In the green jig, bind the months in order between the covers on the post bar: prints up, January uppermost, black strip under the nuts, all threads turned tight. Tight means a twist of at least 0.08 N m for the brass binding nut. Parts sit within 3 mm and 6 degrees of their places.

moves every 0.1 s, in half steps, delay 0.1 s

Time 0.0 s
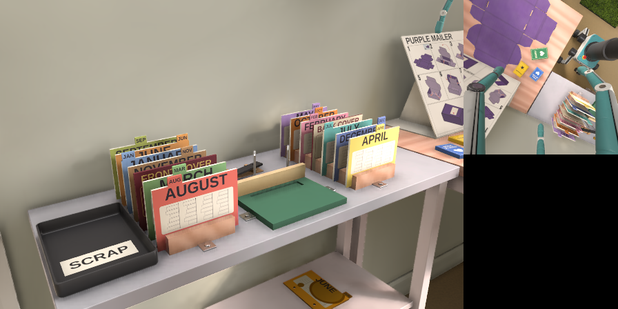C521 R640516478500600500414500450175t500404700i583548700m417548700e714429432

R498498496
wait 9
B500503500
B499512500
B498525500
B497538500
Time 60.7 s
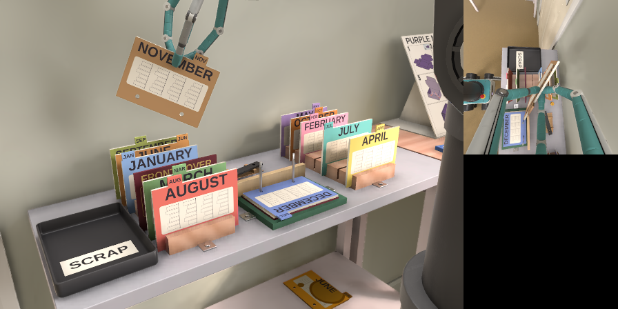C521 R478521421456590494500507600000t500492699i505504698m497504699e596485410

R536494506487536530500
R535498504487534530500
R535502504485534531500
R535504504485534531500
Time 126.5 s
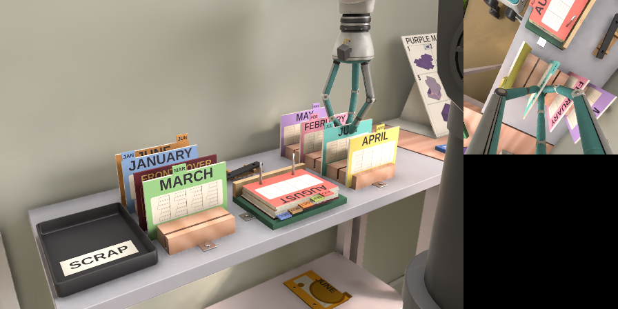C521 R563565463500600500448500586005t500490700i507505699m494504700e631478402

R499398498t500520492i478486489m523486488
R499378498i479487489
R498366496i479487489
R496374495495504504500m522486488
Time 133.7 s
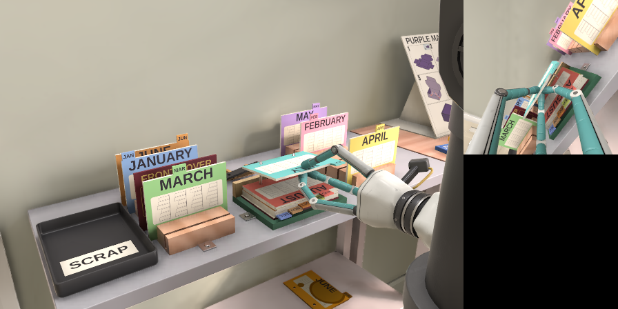C521 R532571415448508585503600493000t500492699i504503698m496503699e600512284

R498524501484500489500
R497512499
hold
hold
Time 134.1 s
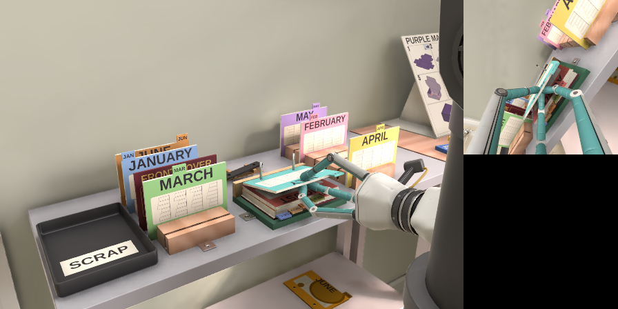C521 R532576415449519584509598483000t500492699i504503698m496503699e607512287

hold
Rt500513495i484490493m517489492
Rt500505499i494497498m506496498
Rt500499500i501500500m499500500
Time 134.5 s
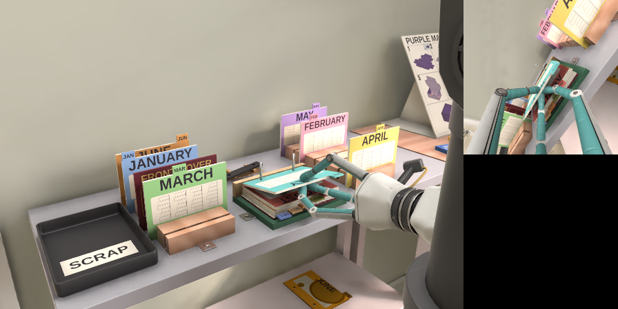C521 R532576415449519584509598483000t500492699i504503698m496503699e607512287

Rt500499500i501500500m499501500
Rt500499499i501501499m499501499
Rt500498499i502501499m498501499
Rt500496500i503502500m497501500
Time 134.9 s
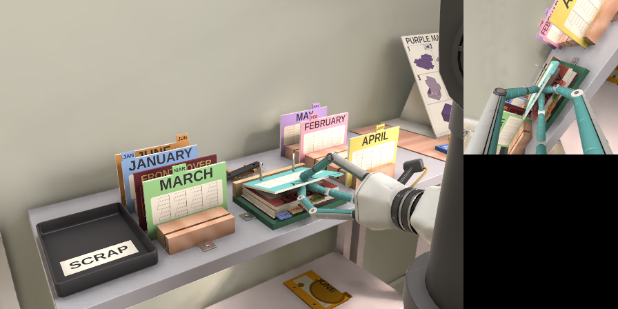C521 R532576415449519584509598483005t500489699i506505698m494505699e607512287

Rm497501500
Rt500500501
Rt500502500i501500500
R499498498i501500500
R502498495i501500500
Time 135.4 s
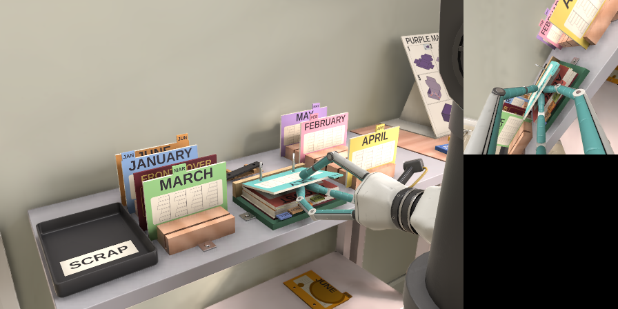C521 R532576415449519584509598483010t500487699i509506698m491506699e607512287

R507500486
R515500474
R520498462
R524490456502498499500
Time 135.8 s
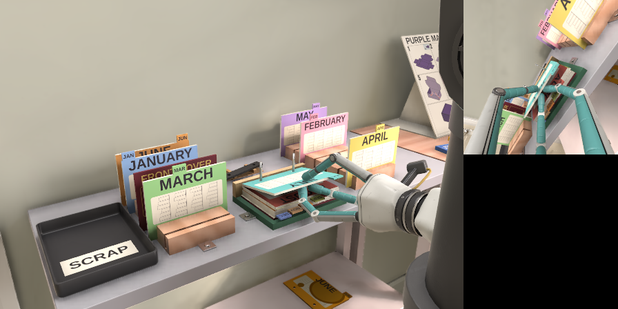C521 R534576413449519584509598483010t500488699i509506698m491506699e607511285

R524482456502494499500
R517474464505486498500t500499500i502501500m497501500
R510470474511478495500t500498501i502501501
R501470482515468493500i503501501m497501501
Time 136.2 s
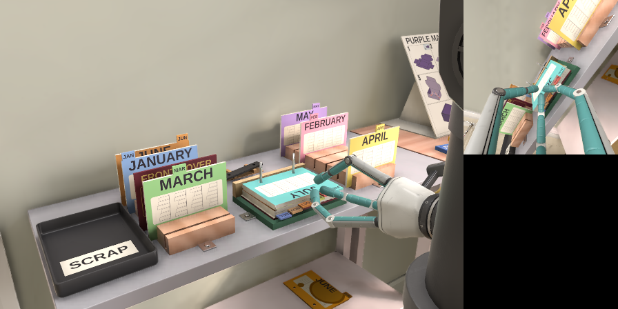C521 R537574406447519583510598484011t500488699i510506698m491506699e611507280

R493474490518462492500
R488476497520458491500
R485476500521456488500t500497500i502501500m498501500
R482476504523456488500i502501500
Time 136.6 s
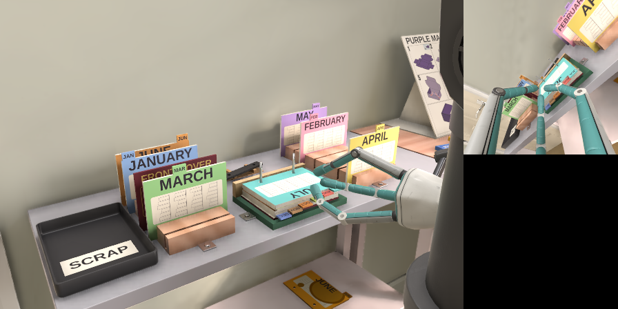C521 R536569403432514572516599496016t500486700i512507699m488508700e623506286

R480476505523458488500e576498591
R477476508523458488500m499500500e567498595
R474476510523458488500
R471474513522458486500
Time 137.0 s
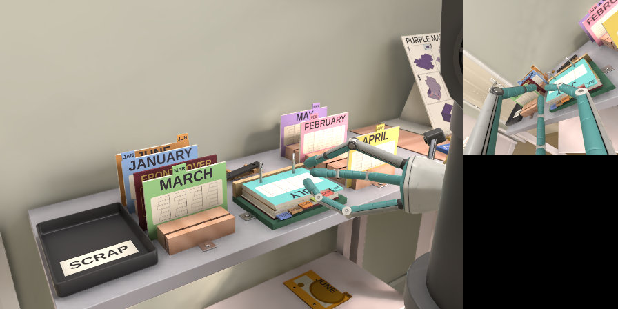C521 R532565402417511555522596514021t500483700i514508699m486509700e636505300

R468474517524458485500
R466474517524458485500
R465476520524460485500
R461476522525460482500
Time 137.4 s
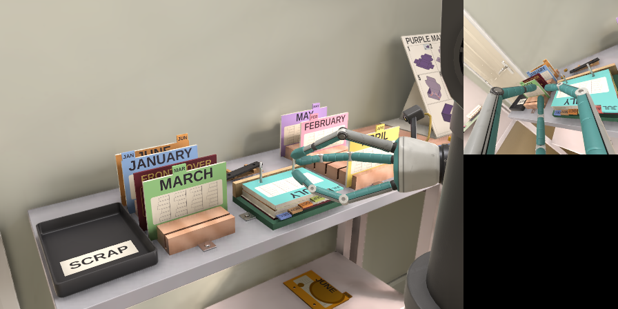C521 R527561404407512535525591533021t500483700i514508699m485508700e644505318

R459476525525460482500
R455474527525460482500
R453474528525462482500
R451474528527462481500
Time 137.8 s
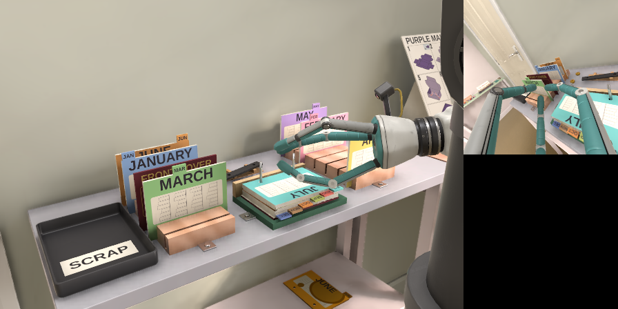C521 R519557407403519513523582553021t500483700i514508699m485508700e648502343

R450476531527462481500
R447476533526462480500
R445478533526464480500
R445478533528464479500
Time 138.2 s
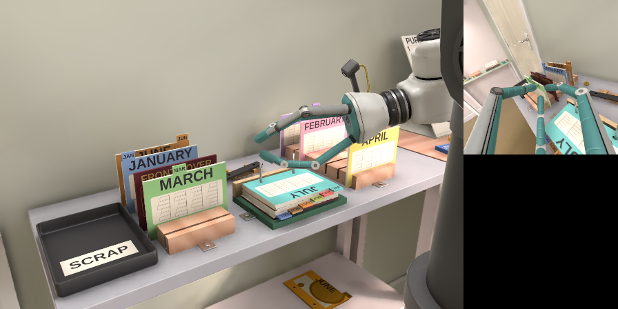C521 R512555410404527497518572567021t500483700i514508699m485508700e646499358

R445478533528464479500
R443478534529464476500
R440478533529466476500
R440480533529466476500
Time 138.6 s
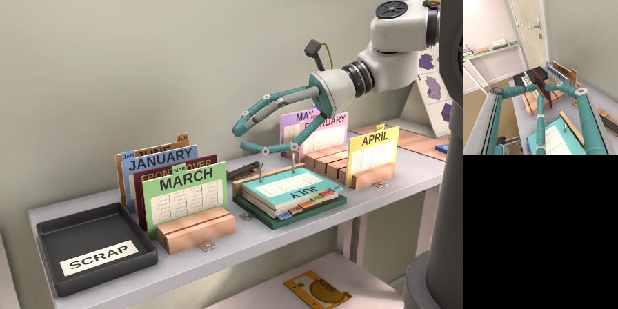C521 R503553416410540482510558581021t500483700i514508699m485508700e638498375

R440482531527468477500
R439484530529468476500
R439486530528468474500
R440486527528468474500
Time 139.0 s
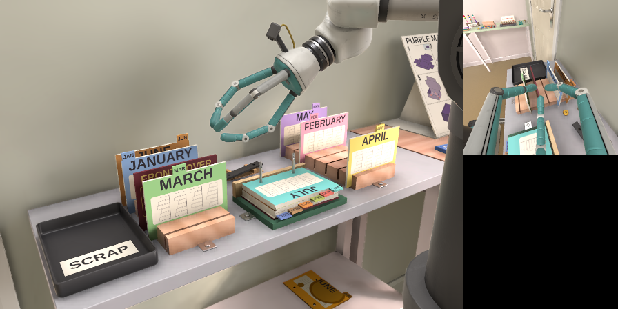C521 R494551421421556474501544590021t500483700i514508699m485508700e626497388

R440488527528468474500
R440490522529468472500
R439492521529470472500
R440492518529470472500
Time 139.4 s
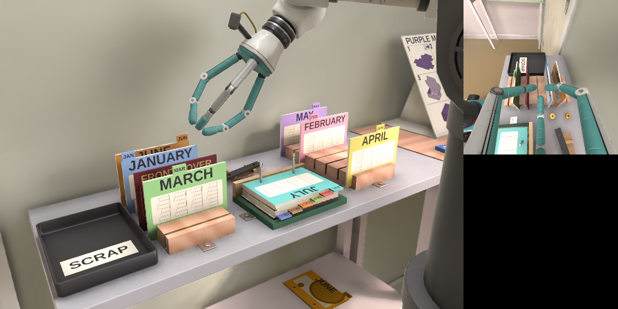C521 R485551426436571470489530595021t500483700i514508699m485508700e609495399

R442496517529472472500
R445496514531472471500
R446500511530472469500
R447500508530472469500
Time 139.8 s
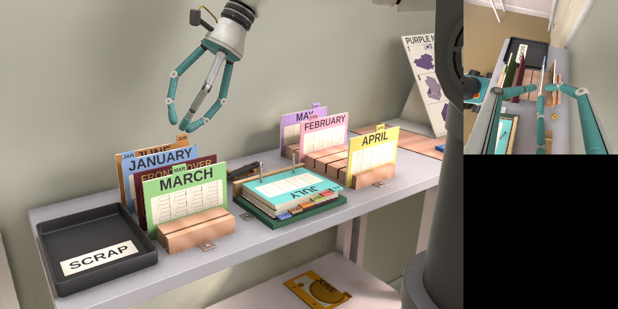C521 R476551430454585473476517596021t500483700i514508699m485508700e591491407

R448502506527474468500
R451504502529474467500
R452506500529476467500
R455508496529476467500
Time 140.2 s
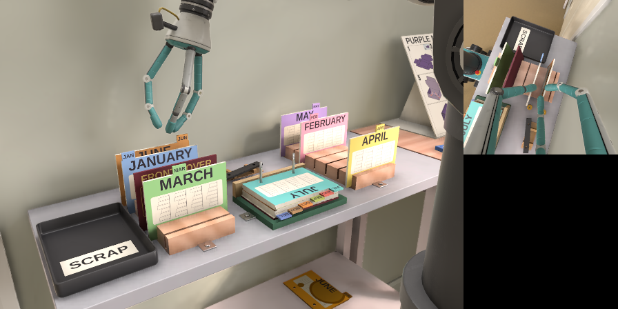C521 R469553432474595482463508593021t500483700i514508699m485508700e573486410

R457510493527478468500
R464508492523480472500
R473506493519484478500
R485502496514490487500
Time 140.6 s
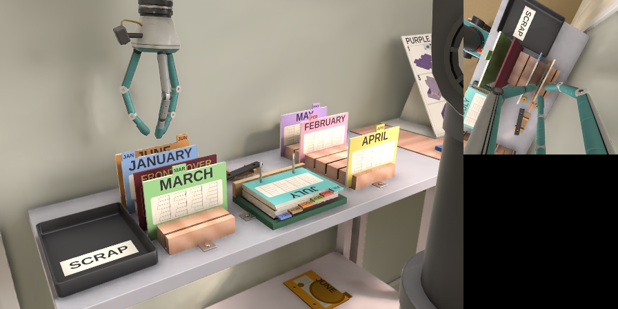C521 R463555433494600495452502588021t500483700i514508699m485508700e555481409

hold
hold
R501498497500500500500
hold
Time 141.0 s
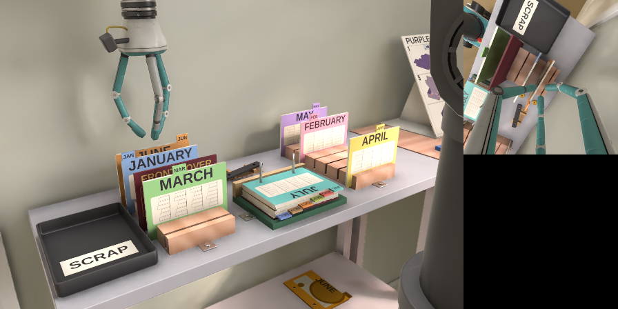C521 R461555433500600500448500585021t500483700i514508699m485508700e550479408

hold
R500510496
R500524496
R500536496
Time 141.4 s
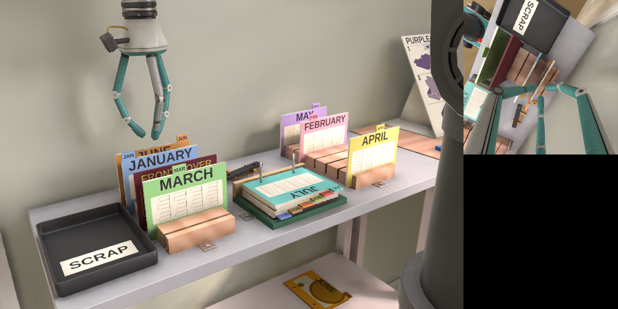C521 R461556433500600500448500585021t500483700i514508699m485508700e550480408

R500540496t500504500i498499500m503499500e492508493
R500538496t500506500i496498500m505497500
R500532496t500506500i496498500
R498522496t500506500i496498500m504497500
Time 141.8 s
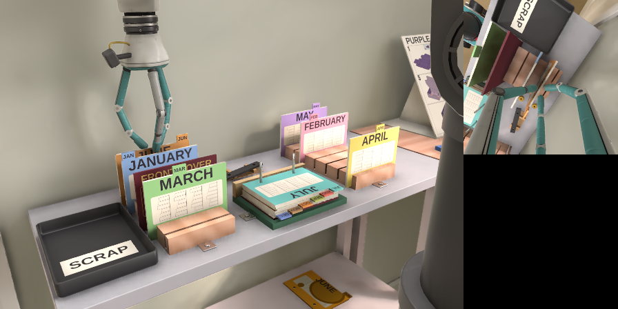C521 R462562432500600500448500585015t500486700i513507699m488507700e550481406

Rt500506500i496497500m505497500
R498502496t500506500i496497500
Rt500500499i500499500m505497499
Ri501500500m506496499
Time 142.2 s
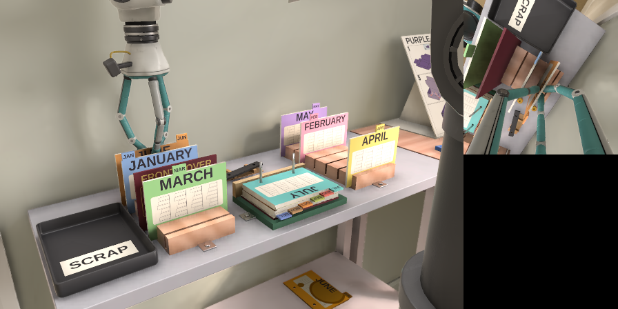C521 R462565432500600500448500585006t500492701i508506700m492506700e549482406

Rt500510496i491494496m509493496
Rt500519494i482489492m516489492
Rt500524491i476486489m521485488
R502496495t500522491i479485489
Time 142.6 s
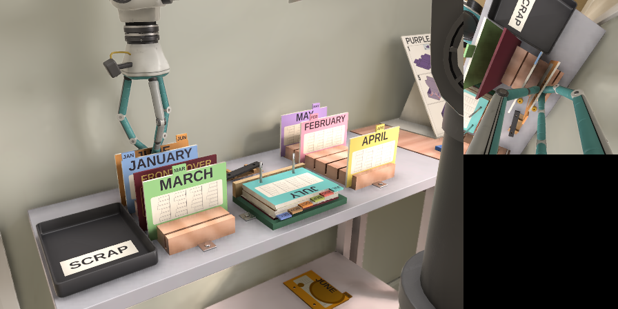C521 R462565432500600500448500585001t500493699i506505699m496505699e549482406

Rm521483487
Rt500520492m520483488
hold
hold
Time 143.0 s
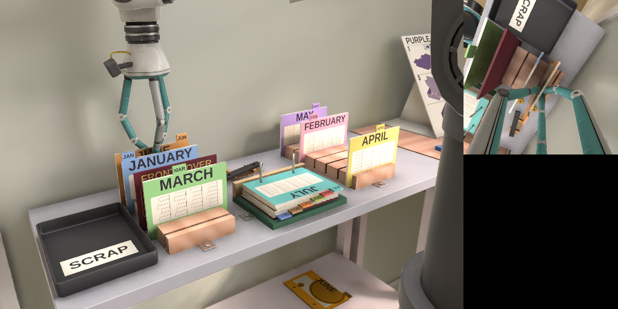C521 R462565432500600500448500585000t500493699i505505699m497505699e550482406

R499472498
R499444498
R499408498
R501384497
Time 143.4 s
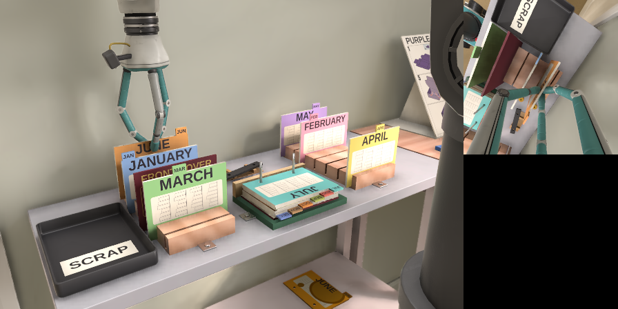C521 R462560432500600500448500585000t500493699i505505699m497505699e550481407

R501368497e506452532
R501366497498504501500i481484489m519482488e506450532
R505382498496510506500e518460529
R512402497492518512500
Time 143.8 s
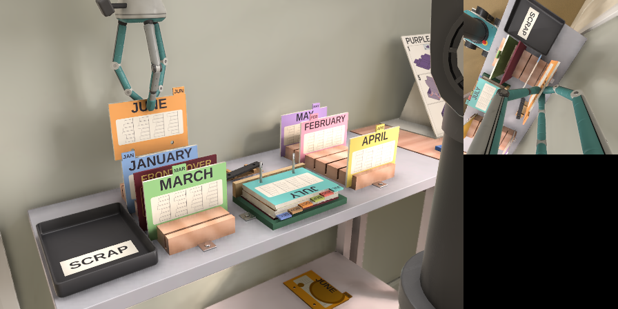C521 R462539432499600500449500586000t500493699i505504698m497504699e552475411

R521428497489526520500
R525448497486534524500
R530462498485538526500
R530468498484538529500
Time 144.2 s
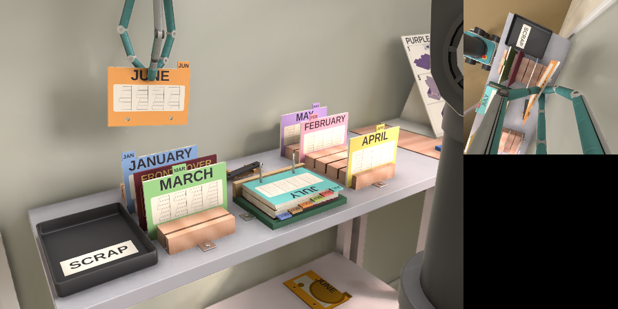C521 R465527432485599494466500594000t500493699i505504698m497504699e563475415

R531472497484538529500m518481488
R534476498485538531500
R536478497485538531500
R537482499485538531500
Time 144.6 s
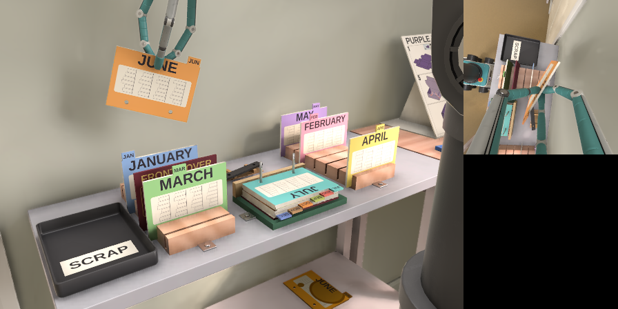C521 R469523432469595492484503599000t500493699i505504698m497504699e574480414

R539484498484538529500
R539488498484538529500t500521491i482484490m518481488
R540492495485536531500
R541494495485536531500
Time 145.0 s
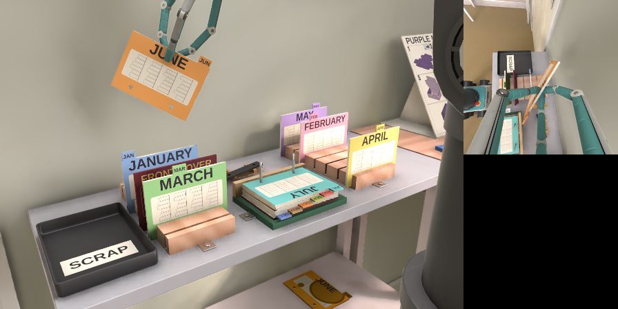C521 R474520432451587493505511599000t500493699i505504698m497504699e590487410

R544498496485536531500
R544498496485538531500
R544502496485538531500
R544504496483536532500
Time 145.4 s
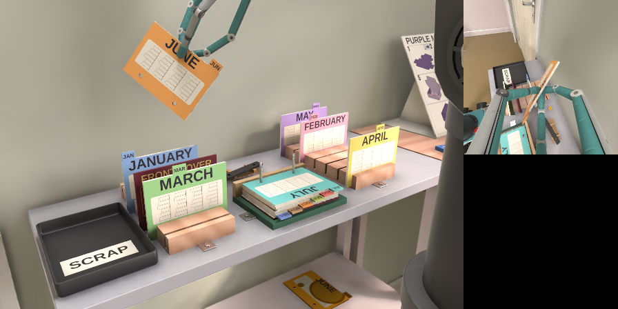C521 R480519432435576498523522595000t500493699i505504698m497504699e606494402

R545508493483536532500e592528426
R546510495485536531500i483484490m517480488
R547514492485536531500
R547516492486536533500
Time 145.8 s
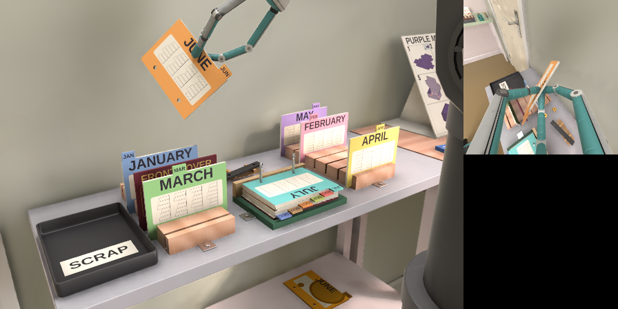C521 R487520432423563507537536585000t500493699i505504698m497504699e620499389

R546518490484536533500
R546520490484536533500
R545522489483536532500
R545526489483536532500
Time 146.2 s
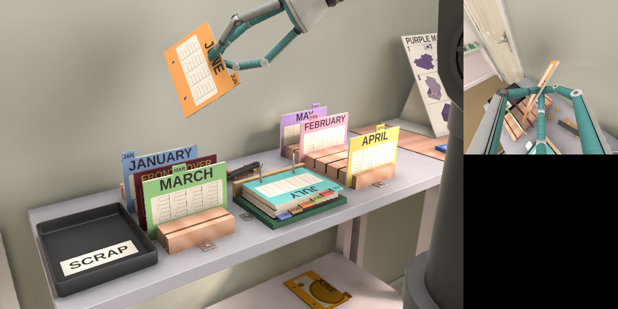C521 R495522432415549519545551573000t500492699i505503698m497503699e631505372

R547528488483536532500
R547530488483536532500t500522491i484485491m516480489
R548534485483536532500
R548536485483536532500
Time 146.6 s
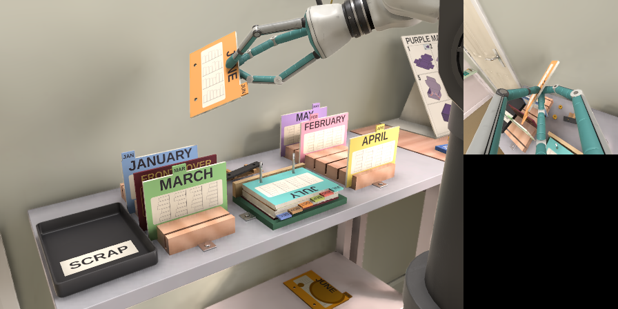C521 R503526431412535533548567557000t500492699i505504698m497503699e634511350

R547538483483538532500
R546540481483538532500
R546544480483536532500
R547548477483536532500
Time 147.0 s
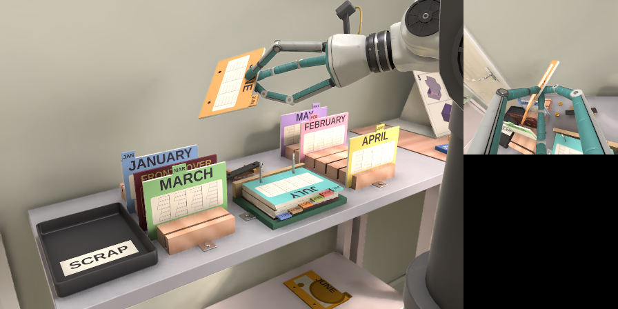C521 R511532429415523548544580540000t500492699i505504698m497503699e631515326

R546550475481536531500
R545554473481536531500
R542556470481534531500
R541562469481534531500i485485492
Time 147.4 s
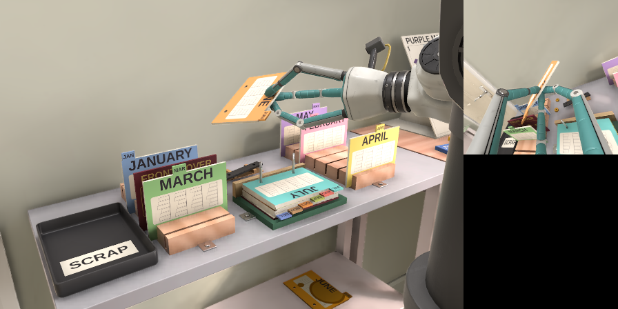C521 R519540426423514563535591522000t500492699i505504698m497503699e626514308

R539566465481534531500
R539570461479536531500
R537574455479534531500
R533576452480534529500t500523491m515479490
